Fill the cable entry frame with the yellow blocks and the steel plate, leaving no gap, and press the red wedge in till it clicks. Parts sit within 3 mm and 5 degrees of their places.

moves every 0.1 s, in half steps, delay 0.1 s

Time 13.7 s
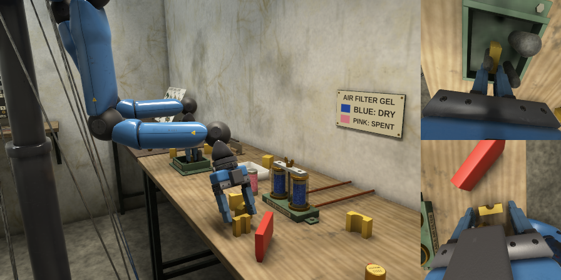C513 R517600454522590462414500449069e425538485 L475601595500600501591499541018e397534582

hold
hold
R500498500500500500460
R500498500500500500490
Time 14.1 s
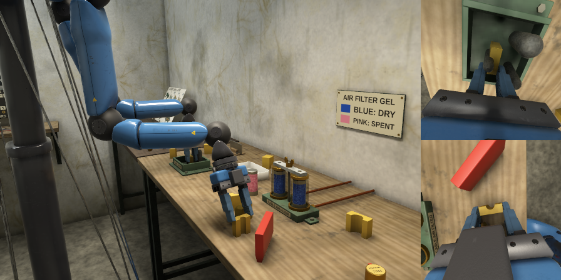C513 R517601454522590462414500449046e425538485 L475602595500600501591500541025e397534582

R500500500500500500490
R500500500500500500490
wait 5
R498490500 L500490500
R498476500 L500476500
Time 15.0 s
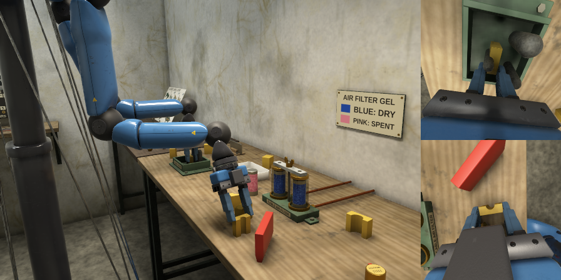C513 R517600454522590462414500449046e425538485 L475601595500600501591500541025e397534582

R498456504500498502500 L500456500500498498500
R498438512500494502500 L498442504500492496500
R489426530502486504500 L492442514498482490500
R483420550504478506500 L485450528496474486532
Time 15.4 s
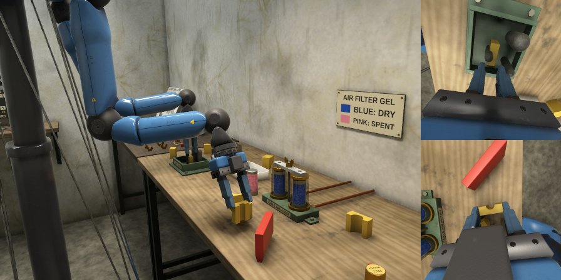C513 R516589456523590463416499446046e424538485 L475591596503600501589497545025e395534582

R476426567504474506500 L477462541495470482500
R472438581504472506500 L471474549495470482500
R467452591504470506500 L468484553495470482500
R465464595506470504500 L468488555493468482500
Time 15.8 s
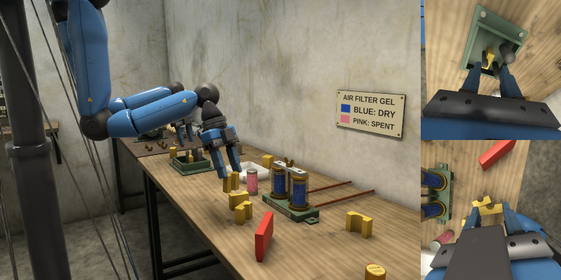C513 R511574472525592471428498430046e419538485 L470583605516599499576488564046e386536582

R465472597506472504500 L468494555491468482500
R467478599504472504500 L468498555491470482500
R465484603504470504500 L468500555491470482500
R463488603504470502500 L468502555489470482500
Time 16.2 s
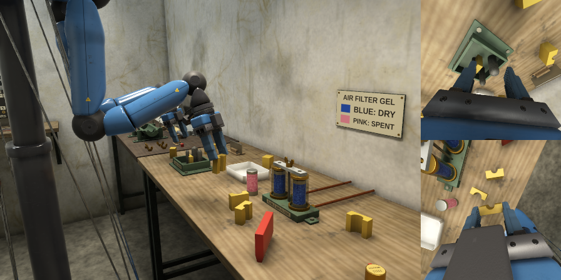C513 R504568493528594479445498416046e415537482 L463582617531595497557484581057e377538581

R463492603504470502500 L468504555487470482500
R465496605504470502500 L468504555486472484500
R465498605504470500500 L468506553486472484500
R465500605504470500500 L470508553485472482500
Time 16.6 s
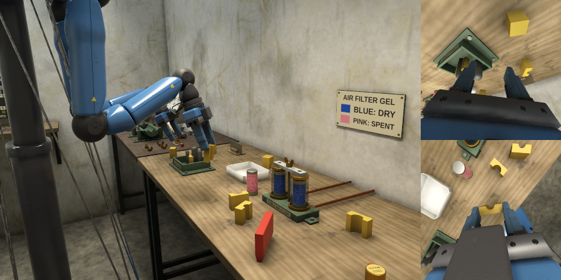C513 R496566516531594488466499406046e416537479 L456583630544590496535487593057e372538579

R465504603502470500500 L471508551484474484500
R465506603502470500500 L473510549484476486500
R463506605504470498500 L477510541486480488500
R465506607504470496500 L481510533490486490500
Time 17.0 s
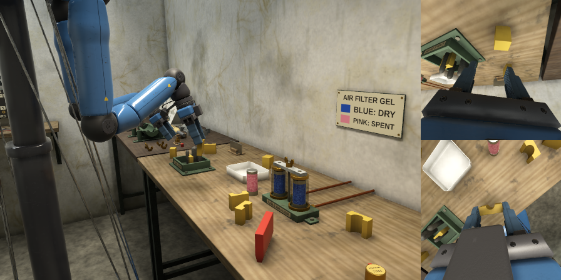C513 R487567541534594498490501400046e423538481 L449585642557582494514497599057e371538579

R465510605502470496500 L489510524494492494500
R463512603502470498500 L494510514496494498500
R463512605502470496500 L498506506
R465512605502470494500
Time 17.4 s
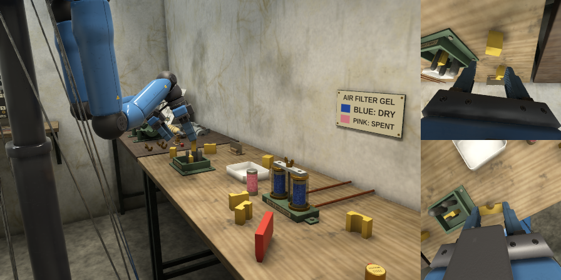C513 R480569561536593505510502401046e426538487 L448587645559580494509500600057e372538580

R465514603502472494500
R463516603502472494500
R465516597500472494500
R469516589500476494500
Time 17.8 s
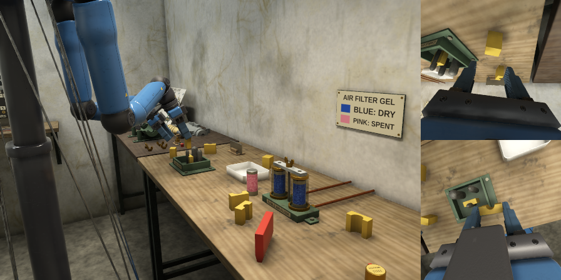C513 R472572586539591514533500406046e430536502 L448587645559580494509500600057e372538580

R474516573502484496500
R480516553502490498500
R489516530
R496514510500498500500
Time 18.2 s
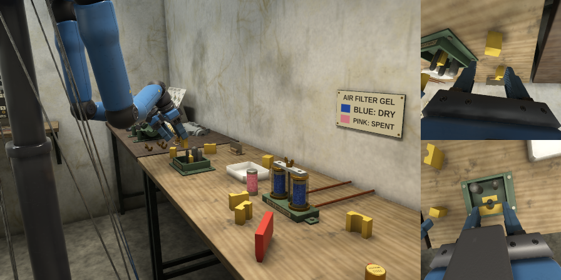C513 R468576597540590518541500409046e430535509 L448587645559580494509500600057e372538580

R500508502
hold
R500500500
hold
L500502500
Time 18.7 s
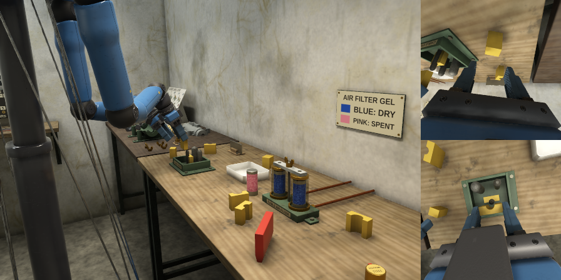C513 R468577598539590518542500409046e430534510 L448587645559580494509500600057e372538580

R500506500500500498500 L504512500
R502514502 L506524498
R502520502 L510534498
R502522500 L512540498502500500500
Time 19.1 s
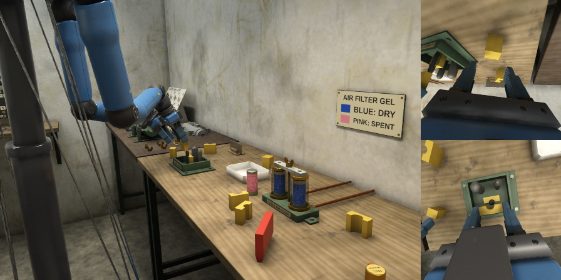C513 R468580598540590518542500409046e430534510 L449591645559580494509500600057e372538580

R502524500 L510538498
R502526500 L508532498
R502526500 L506522500
R500526500 L502512500
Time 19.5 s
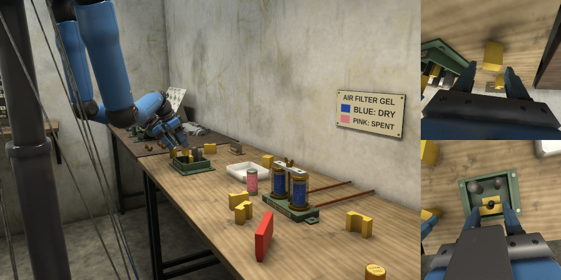C513 R468585599540590518542500409046e430534509 L451599645559580495509500600057e373538582

R500526500 L500504500
R500528500
R500528500
R500528500
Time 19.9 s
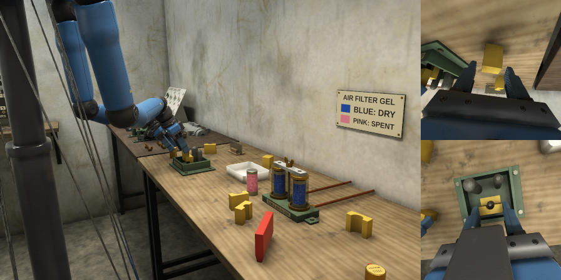C513 R469592599540590518542500409046e430534510 L451600645559580495509499600057e373538582

R500526500
R500524500
R498520500
R498516498
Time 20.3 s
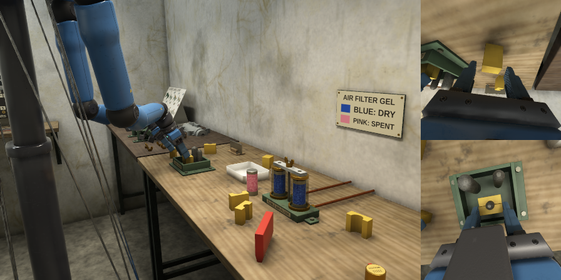C513 R469598599540590518541500409046e430534510 L451600645559580495509499600057e373538582

R500510498
hold
hold
hold
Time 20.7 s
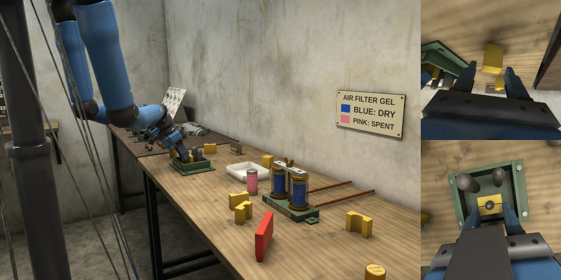C513 R469599599540590518542500409046e430534510 L451600645559580495509499600057e373538582

R500504500500500500510 L502500500500500500460
R500504498500500500508 L502500500500500500460
L500500500500500500460
hold
L500500500500500500460
L500500500500500500465
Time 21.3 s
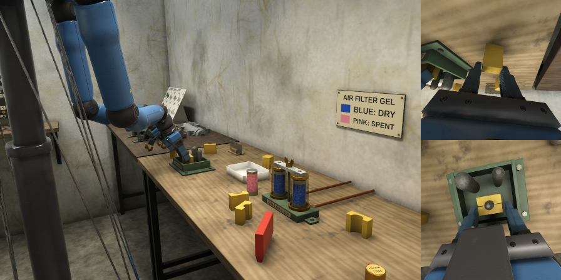C513 R469599599540590518542500409056e430534510 L451600645559580495509499600035e373538582

hold
hold
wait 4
R500488500 L500490500
R500476500 L500478498
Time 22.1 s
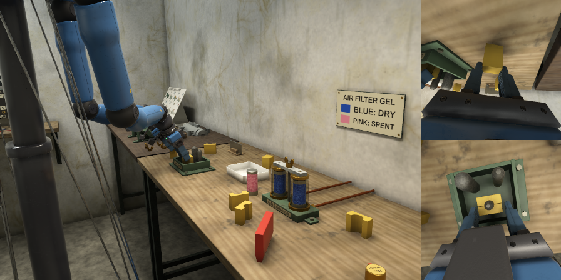C513 R469599598540590518542500409054e430534510 L451600645559580495509499600034e373538582

R500464500 L502460494500506502500
R502456496 L504448486502514504500
R509462480498498502500 L513444472502524506500
R519472459496496502491 L519446457502532506500
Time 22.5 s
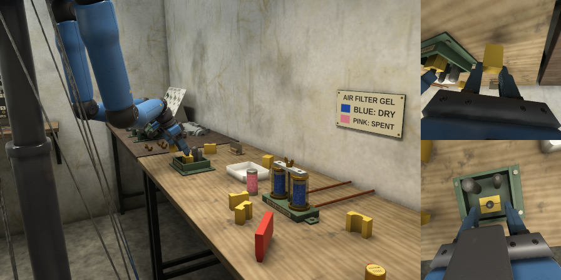C513 R469591598540590519542500409054e430535509 L452591643557582492516499599034e373538582

R532480433496494504500 L524454445502536506500
R540486415494492506500 L526462437502536506500
R545490405492490508500 L528468433500536504500
R547492401490490508500 L530472433500536504500
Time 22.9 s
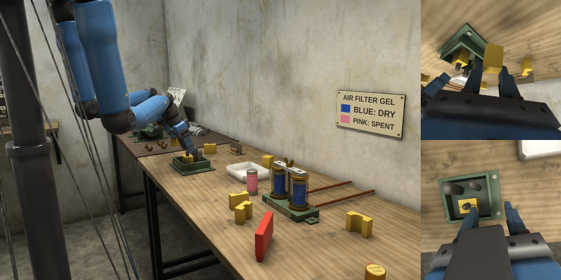C513 R477586580534592517548498412045e429537495 L458581628548585477545499589034e376538583

R547496399490490508500 L530476433500536502500
R547498401490488508500 L530480433498536500500
R547498401490488508500 L530484431496536500500
R547498401492488508500 L532486431496536500500
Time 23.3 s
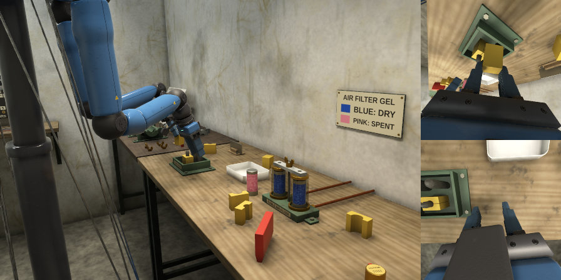C513 R486586560528595513555496417045e427538487 L464577615540585466565500576034e378537584

R547500401492488508500 L532488429496536498500
R547500401492490508500 L530490429494534496500
R547500401492490508500 L528492435494532496500
R547500401492488508500 L526496441494530496500
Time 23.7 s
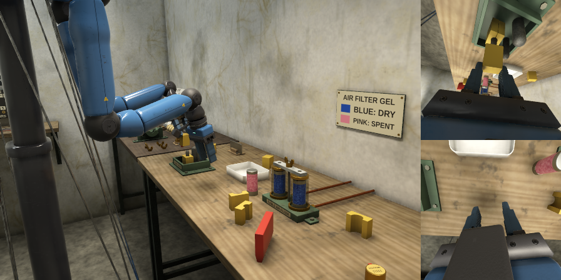C513 R496586538520597510562495422045e423538483 L470575599530583454583501556034e384537586

R547502401492488508500 L523500451494524494500
R547502401492488508500 L517508460494516496500
R547502401492488508500 L511522476496508498500
R549502399490488510500 L504534492
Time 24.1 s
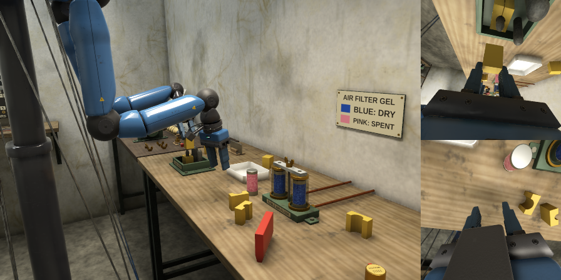C513 R506586516513599507570496429045e424538484 L475576589525580446591500542034e388536586

R549502399492488510500 L500530498
R547504401492488510500 L498520500502500500500
R547506405492488508500 L498510500
R545506411494490508500
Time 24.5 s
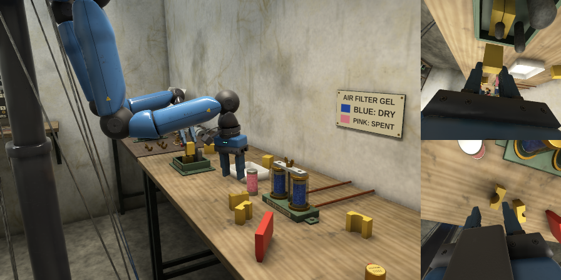C513 R516587494505600503577498436045e433538486 L475582589525581446591500541034e389536586

R536506427496492506500
R528506443496494504500
R519506463
R511506478
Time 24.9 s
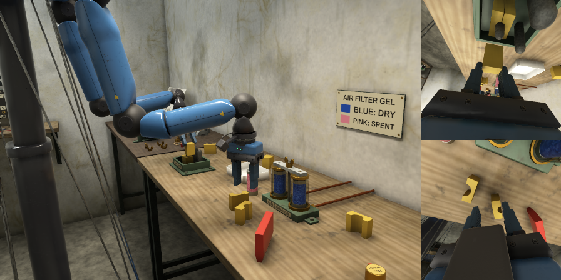C513 R523588479501600501580500440045e443536484 L475582589525581446591500541034e388536586

R504504492498500500500
hold
hold
hold
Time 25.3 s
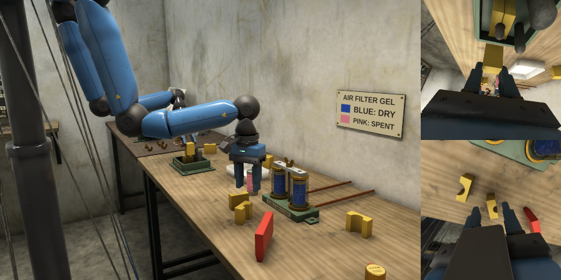C513 R524589478500600500580500440045e444536483 L475582589525581446591500541034e388536586

R500512500 L502510500
R500526500 L504522502
R500538500 L502526502
R500542500500500502500 L500526502
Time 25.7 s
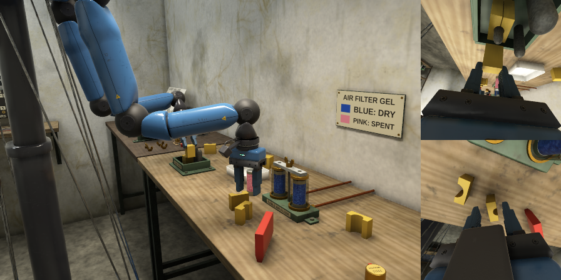C513 R524593478500600500580500440045e444536483 L476585589525581446591500541034e389536586

R498540500 L500528500
R500534500 L500528502
R498524500 L498528502
R500512500 L498526500
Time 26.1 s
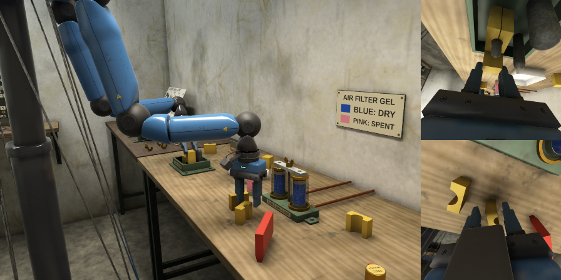C513 R524601478499600500580501440045e445536483 L476591589525581446591500541034e389535587

R500506500 L500526498
L500524500
L500520500
L500516500
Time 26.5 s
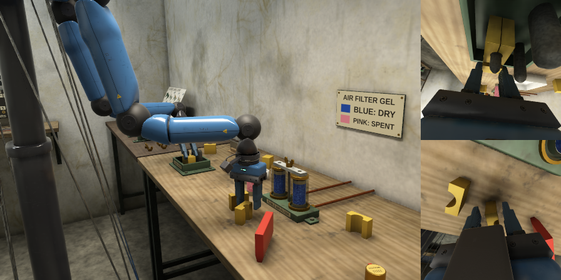C513 R524603478500600500580500440045e445536483 L476597589525581446591500541034e390535587

L500508500
hold
hold
hold
R500498500500500500460 L498504500500498500510
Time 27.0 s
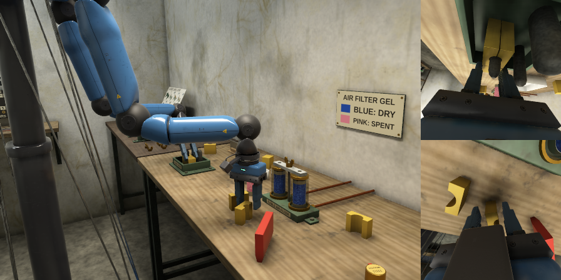C513 R524603478500600500580500440045e445536483 L476598589525580446591500541034e391535587

R500498500500500500460 L498504500500498500508
R500500500500500500460
hold
hold
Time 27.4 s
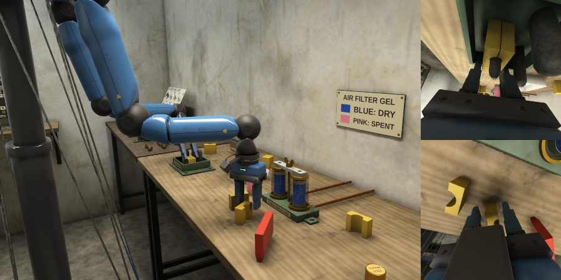C513 R524603478500600500580500440031e445536483 L476599589525580446591500542042e390535587

R500498500500500500469
hold
hold
hold
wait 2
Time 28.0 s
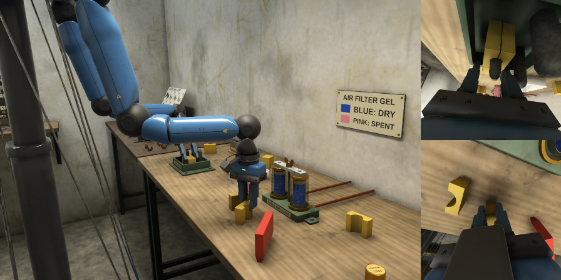C513 R524603478500600500580500440023e445536483 L476599589525580446591500542042e390535587

hold
R500490500 L500490500
R498476502 L500478500
R498456506498506500500 L500462500502500500500
R496440514498512500500 L498450504504500500500
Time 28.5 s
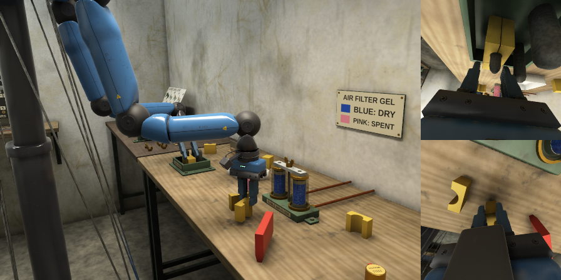C513 R524599478500600500580500440023e445536483 L476596589525581446591499542042e390535587

R491438530500522500500 L497448518510496500500
R487444544502530500500 L495454536520492499500
R482454558500536500500 L492464558526490497500
R480464563500536500500 L490474574530488497500
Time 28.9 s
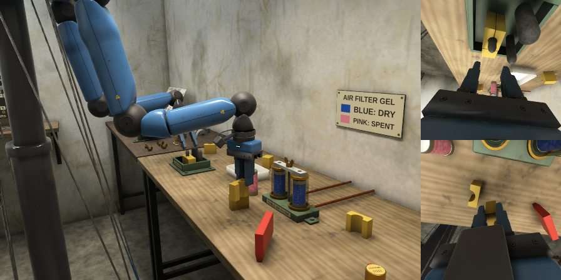C513 R522586485500600500567500426023e443536485 L475585595528586457589494545042e387536585

R480472567500536500500 L488482584530488497500
R480476569502538500500 L488488588530488497500
R478480571502538500500 L488492588532486495500
R478482571500536502500 L488494586532486493500
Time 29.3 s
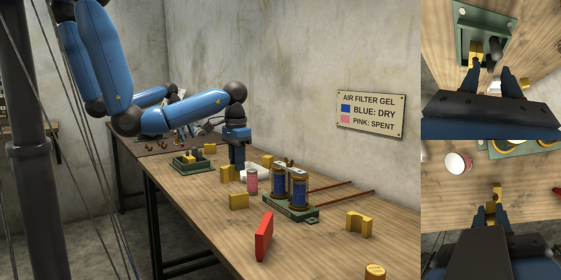C513 R518580501501600500543499410023e440537487 L473581613534592481584480551042e384537585

R478486571500536502500 L486496588532486493500
R480488571502536500500 L486498588532486495500
R478490573502538500500 L488498588532486493500
R478490573500538500500 L488498586532488491500
